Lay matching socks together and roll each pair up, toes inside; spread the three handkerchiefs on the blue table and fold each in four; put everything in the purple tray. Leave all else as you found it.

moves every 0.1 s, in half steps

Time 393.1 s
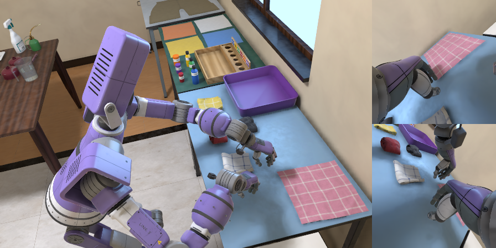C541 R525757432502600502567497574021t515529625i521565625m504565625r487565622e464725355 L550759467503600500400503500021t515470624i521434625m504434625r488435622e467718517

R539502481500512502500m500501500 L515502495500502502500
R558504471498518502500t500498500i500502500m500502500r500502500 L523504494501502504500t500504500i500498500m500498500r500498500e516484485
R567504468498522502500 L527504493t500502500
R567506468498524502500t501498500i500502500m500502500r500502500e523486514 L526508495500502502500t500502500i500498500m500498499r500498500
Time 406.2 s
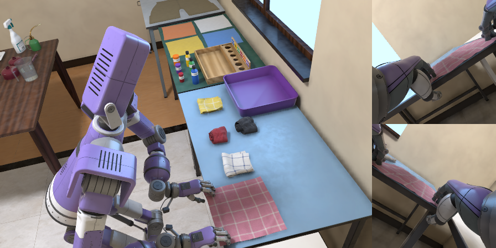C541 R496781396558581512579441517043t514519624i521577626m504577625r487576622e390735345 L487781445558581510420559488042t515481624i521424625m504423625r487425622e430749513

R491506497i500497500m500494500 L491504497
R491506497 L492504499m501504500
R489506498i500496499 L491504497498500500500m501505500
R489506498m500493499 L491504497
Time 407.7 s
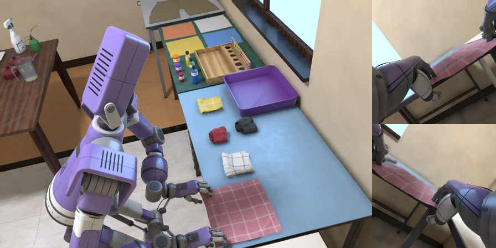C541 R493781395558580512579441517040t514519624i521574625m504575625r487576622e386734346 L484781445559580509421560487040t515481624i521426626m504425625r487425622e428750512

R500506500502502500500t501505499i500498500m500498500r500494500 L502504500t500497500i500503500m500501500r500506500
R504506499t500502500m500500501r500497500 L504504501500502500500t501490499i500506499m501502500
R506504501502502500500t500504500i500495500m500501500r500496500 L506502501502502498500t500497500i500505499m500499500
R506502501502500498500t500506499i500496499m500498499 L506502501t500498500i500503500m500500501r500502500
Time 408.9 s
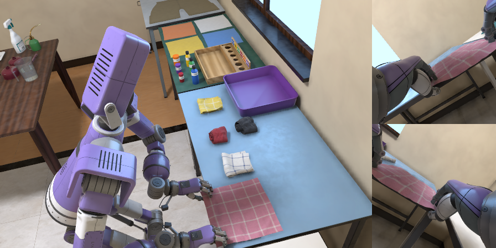C541 R495779396554583512582444516019t515531624i521564626m504566626r487562622e392732341 L486779445555583508417555488019t515470624i521436626m504434626r487439622e429749513

R504496499498500513500t500504500i500494500m500493499 L504494501498500513500t500495500i500506500m500506500
R504496501499500514500t500504500i500494500m500493499r500496500 L504494501498500513500i500506500m500506500r500503500
R504494501498500513500m500493499 L504492499498500513500t500496500m500506500
R504490501498500511500t500508498i500493498m500496499r500495500 L504490499498500511500t500493498i500506498m500504498r500505500
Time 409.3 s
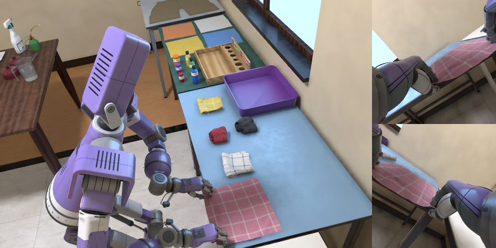C541 R496778396548587511585451517009t515535625i521559626m504561626r487558622e400729336 L486778445548587507414548487010t515465625i521441626m504439626r487442622e430749514

R506488499498500511500t502519493i499487495m501494497r500495500 L506488501500500510500t502481493i499512496m501507497r500505500
R506488501498500511500t503527488i499484493m501492496 L506486501500500510500t503473488i499516493m501508496r500505500
R504490499497500509500t502520491i499488495m501494498 L504490499499500508500t503479491i499512495
R500494500499500506500t502518492 L502494500499500504500t503482492m500503499
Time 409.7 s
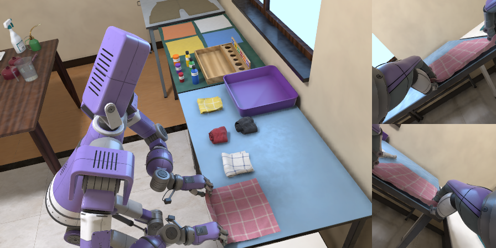C541 R496775396541591509589458518000t516543622i521555624m505555624r487553622e406726332 L487775445541591506410542487000t515456622i521444625m505446623r487447622e432748513

R500496500t502516493i499489496r500499500 Lt502485493i499512495
Rt502514494r500498500 L500498502t502487495i499511496r500501500e507496503
Rt501512495i500490497m500498499 Lt502489496i499510497m500502500
Rt501511496i500491497 Lt502491497i499509497m500501500
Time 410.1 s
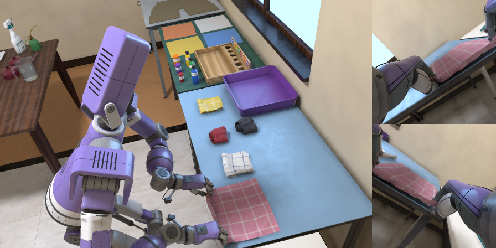C541 R496775396541591509589458518000t516542623i521555625m505555624r487551622e406725332 L487775445541591506410542487000t514456622i521444625m504445624r487448622e433748514

Rt501509497i500492498m499499500 Lt502492497r500501500
Rt501508497i499493497 Lt502494498i499508498
Rt500507498i499493498 Lt501496499i499507498m500501500
Rt500506498i499494498r500499500 Lt501497499i499506498
Rt500504499i499495498m501500500 Lt501497499i500505498r500501500
Rt500504499 Lt501499500i500504499m500500501
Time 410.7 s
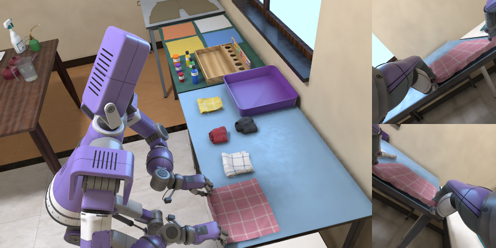C541 R496775396541591509589458518000t515541623i521555626m504555624r487551622e406725332 L487775445541591506410542487000t514457623i521445626m504445625r487449622e433748514

Rt500502500i500496499 Lt501500500i500503499
Ri500496499 Lt501501500m500499500
Rt500501499i500497499m499500500 Lt501500500r500501500
Rt500501500r500499500 Lt501500501
hold
Rt500501500m500500501 Lt501499500m500501500
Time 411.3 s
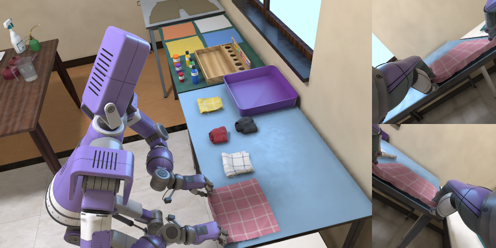C541 R496775396541591509589458518000t515540624i521554625m504555624r487550622e406725332 L487775445541591506410542487000t514460624i521446625m504444625r487450622e433748514

Rt500501500i500498500
Rt501500500 L500500500500500502500t501499500
R500496500498500502500 L502496500t501500500
R504490501499500504500t501503499i500497499m500499500r500499500 L506490501499500504500t501498499
R509480503497500507500t501508498i499495498m500498499 L511482502499500508500t501493498i499505499m500501500
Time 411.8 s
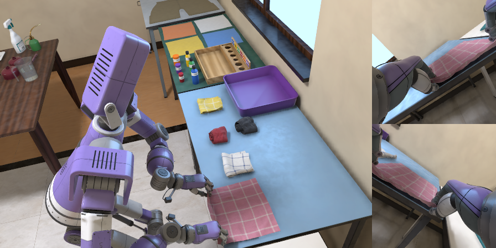C541 R497774396539592509590460518000t515539624i521553626m504555625r487549622e408725331 L488774445540592506409540486000t515460624i521446625m504445625r487451622e433747513

R513474502496498511500t501513495i499492497m500497498 L515476503498500513500t501488496i499507498m500503499
R517470503496498513500t502515495i499491497m500497499 L519472503498500513500t502486495i499508497
R521472504496500513500m500497499 L523472504498498513500i500509497m500503499r500501500
R523474506498500513500 L525474506498498513500
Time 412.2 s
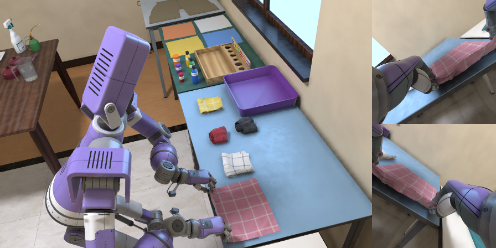C541 R499770397533594507592466519000t515541624i521553626m504554625r487549622e416722329 L490770446533594505407533486000t515459624i521446626m504447624r487451622e436746513

R527474505498500511500t502514495i499490496 L527474505498500513500
R529476505498500511500m501497499r500499500 L530476507498500511500t502487495e528484499
R532480507498500513500 L532480507498500511500
R534482506498500513500 L534484506498500513500
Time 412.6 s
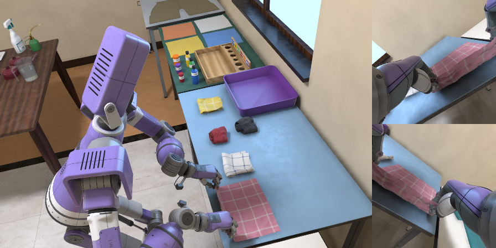C541 R505764398524597505595475520000t515541624i521553626m504554625r487548622e425722330 L497764447524597503404524485000t515458624i522447626m504447624r487451622e442744512

R534486506498500513500 L532486507498500513500
R534488506498500513500 L534486506498500513500
R536490506496500513500 L536490508498500513500
R536490506496500513500e548502518 L536492508498500513500
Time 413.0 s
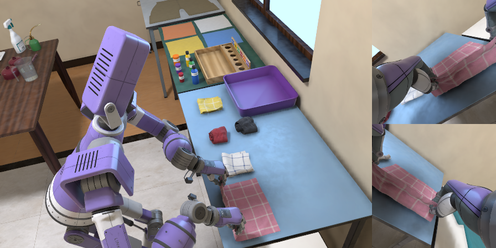C541 R512762399515599503597485520000t515541624i521553626m505554625r487548622e434724333 L503762448515599502402515485000t515458624i522447626m504447625r487451622e446741511

R538490507498500513500 L536492508498500513500
R536494508498500513500 L536492508498500513500
R536496508498500513500 L536496508499500514500
R536498506497500515500 L536500508499500514500
